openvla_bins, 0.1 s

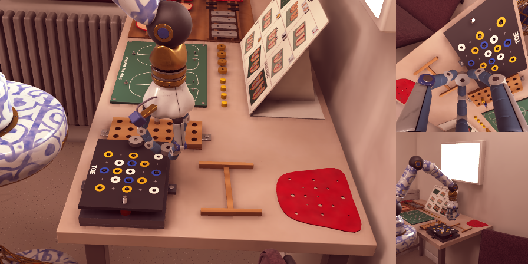R -56 30 955, -4 81 59, -45 -54 71, 24, tips 0 -18 146, 17 10 147, -18 10 146. Base. Camera 702, 4 -81 -58

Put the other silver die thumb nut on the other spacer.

115 135 117 128 119 122 17 128 128 128 128 128 128 128 128 128 128 128 128
